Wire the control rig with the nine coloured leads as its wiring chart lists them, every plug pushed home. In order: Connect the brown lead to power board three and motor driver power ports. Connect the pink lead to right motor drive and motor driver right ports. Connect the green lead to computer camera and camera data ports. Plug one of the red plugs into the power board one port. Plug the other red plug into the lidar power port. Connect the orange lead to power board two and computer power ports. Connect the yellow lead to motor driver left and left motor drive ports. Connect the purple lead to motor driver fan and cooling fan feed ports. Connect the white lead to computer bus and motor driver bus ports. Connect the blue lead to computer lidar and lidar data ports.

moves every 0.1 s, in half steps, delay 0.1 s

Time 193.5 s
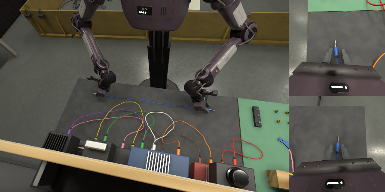C562 R409716372443582502504500600024e402640447 L579717342554582481466500406028e611640410

R500518500 L502510501
R501510503 L501506503
hold
R501500503
R499500502500500500476 L499500502500500500472
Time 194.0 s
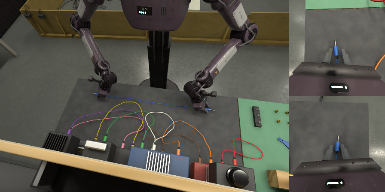C562 R410719372443582500501500600024e401640446 L579719342554582481466500406028e611640409

hold
hold
hold
hold
L502500501
R501496503 L502496501
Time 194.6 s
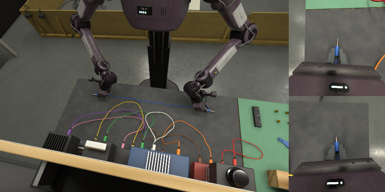C562 R409719372443582500501500600013e401640446 L579719342554582481466500406013e611640409

R501484503 L502484501
R502468501 L502468501
R501452503 L501452503
R501442503e510502521 L501442503e499504523
R499452502 L501452503e496504519
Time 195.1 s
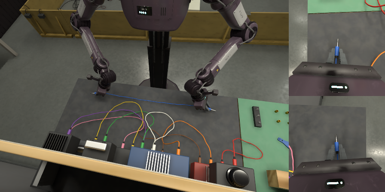C562 R410711372443582500501500600013e402640450 L579711342553582481466500406013e611640414

R499468502 L502468501e496504509
R500484500 L502484501e498502503
Le498502499
hold
hold
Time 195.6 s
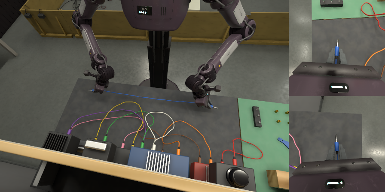C562 R409705372443582501501500600013e403640451 L579705342554582481466500406013e611640415

hold
hold
hold
hold
R516492491497494501500 L501494496498506499500
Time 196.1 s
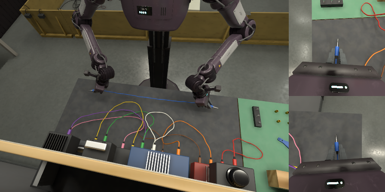C562 R409705372443582501501500600013e402640451 L579705342554582481466500406013e611640415

R535484481496486499500 L500490490498512499500
R553476466493478500500 L499484484500518500500
R566472458491474499500 L498478479502524501500
R577466451489470498500 L497476476500528500500
R584464449489468498500 L497474476499528502500
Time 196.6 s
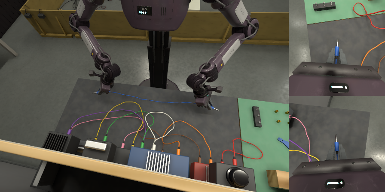C562 R422700364444582486483506598013e399640441 L579702337550582472452500413013e614637414

R587464448489466498500 L497474476499530502500
R587466451491466496500 L497474476500530500500
R590468455491468496500 L495472475500530500500
R591470456493468495500 L497474476500530500500
R593472460493468495500 L497474476498528499500
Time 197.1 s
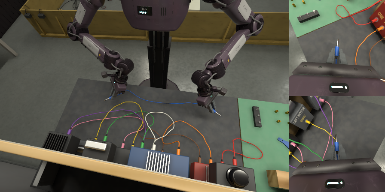C562 R447691350455581462454515587013e402642425 L578695330540582459429500430013e617634417

R595474464493468495500 L495472475498528499500
R597474462493468495500e540518450 L495472472500530500500e493506510
R595472461495468494500e547518453 L496474471500530500500e487514508
R593472460496470495500e546514451 L496474468500530500500e482520505
R593474460496470495500e547510450 L493472464500530500500e476524500
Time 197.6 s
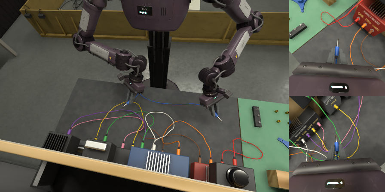C562 R474683339472580447430522569013e413646411 L577688322527582449412500453013e616636419

R591476456498468496500 L492472458500528500500e472528491
R588478449499468497500 L492472455500528500500e470528480
R586480445499470497500 L492472455500530500500e474524470
R585480444498472499500 L492472455500530500500
R585480444498470499500 L491472453500530500500
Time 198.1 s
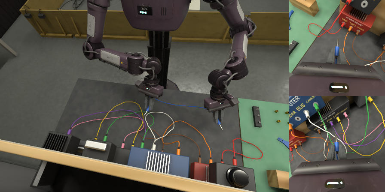C562 R499678326490580440414524546013e429647397 L576680309512582444402500479013e609642413

R581482439498470499500 L489474449500530500500
R564486425498472499500 L488478440500528500500
R544490416501476498500 L486484432499528502500
R517494415501482498500 L483490433499524502500
R499498424498488499500e510466458 L485494441498518499500
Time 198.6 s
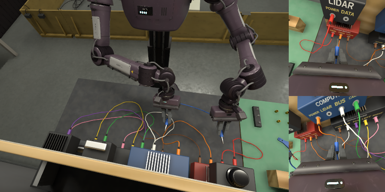C562 R518674305506580440406524523013e442641384 L573676292496582443400499507013e607641397

R488500440498492499500e502468465 L487494455498514499500
R488500458498494499500 L490496469500510500500
R492500477 L493496483500506500500
R494498491 L496496495
R497498498500500500500
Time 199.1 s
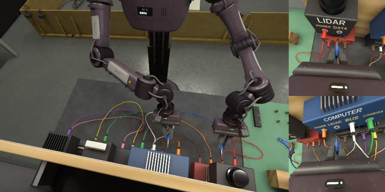C562 R516675292510579440404524517013e442636379 L571675282490582444401500517013e605640389

L499498502
hold
hold
hold
hold
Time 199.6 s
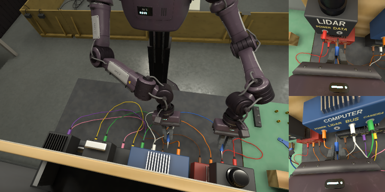C562 R516675292510579440404524517013e442636379 L571675281490582444401500517013e605640389

R495498504 L497496505
hold
hold
R498498503
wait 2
R492498490 L494498488
R487500476 L488498475
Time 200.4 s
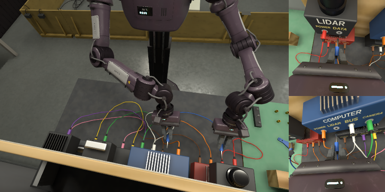C562 R516675291509579440404524517013e442635379 L571675281490582444401500517013e604640388

R490500476 L488498475
R494498481 L493498483
R496496485 L495498487
R496496485 L496496485
R493496478 L493496478
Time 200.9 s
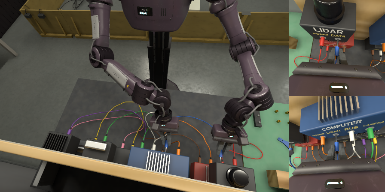C562 R514675285509580440404524517013e443633376 L569675275490582444401500517013e602639383

R492498473 L492498473
R492496473 L492498473
R493498475 L494498474
R494498474498500499500 L494498474
R494498474 L495498475496500502500
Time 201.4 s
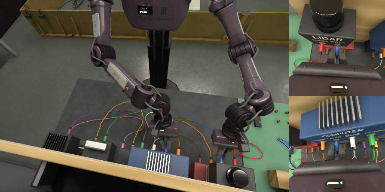C562 R513675280510580441404524517013e446630374 L568675270491583445401500517013e598638377

L495498482
hold
R497498493 L497498493
R499498502 L498498499
R499498504 L499498504497500501500
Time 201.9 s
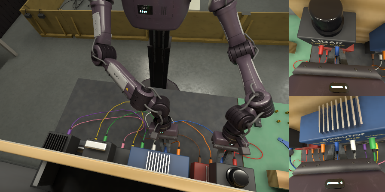C562 R513675279510580441404524517013e446630374 L568675269490582444402500517013e598638377

R500498507 L500498507
hold
hold
R498498506500500500527 L498496506500500500527
hold
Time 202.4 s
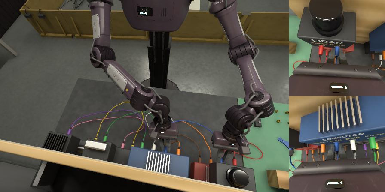C562 R513675279510580440404524517013e445631374 L568675269490582444402500517013e599639379

hold
hold
hold
hold
R497492508 L499494509
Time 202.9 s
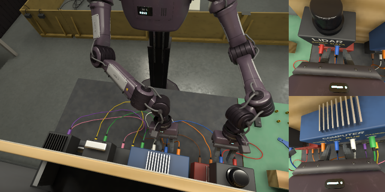C562 R513675280510580441404524517040e445631374 L568675270490582444401500517040e600639379

R497482522e492502502 L501482523
R499474543 L506472543
R504470561 L510466563
R505472577 L514468578
R507476585 L517474587e545488551
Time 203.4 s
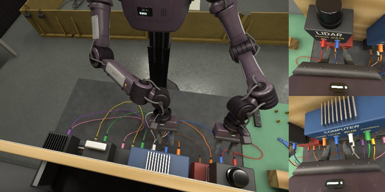C562 R513670290510580440404524517040e442637380 L569669280490582443401500517040e604640387

R507482588 L521482590497500501500e561476566
R505486588 L526488589492500502500
R494492583 L530494579488500504500
R481500570 L533500557483500503500
R476506552 L531504536483500503500
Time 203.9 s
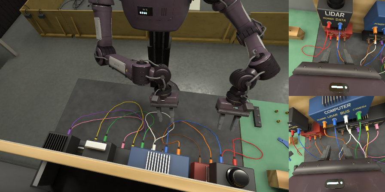C562 R514666312510580440404524517040e441648393 L577666302489577437401499517040e615637414

R478508536500500500500 L526504523486500503500
R484506523 L516504511489500502500
L507502505
L501498503498500499500
hold
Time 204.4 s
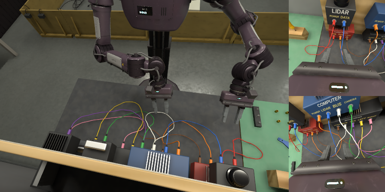C562 R510667319510580440404524517040e438650398 L582667306487571430401499517040e613638425

hold
L498498503
hold
hold
hold
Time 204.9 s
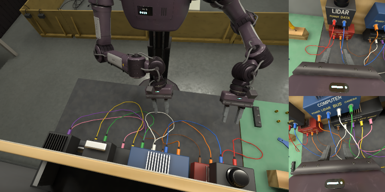C562 R510667319510580440404524517040e438650398 L582667306488571430402500517040e613638425

hold
hold
hold
hold
hold
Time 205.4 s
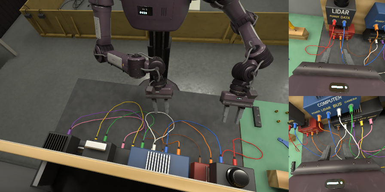C562 R510667319510580440404524517040e438650398 L582667306488571430401500517040e613638425

done
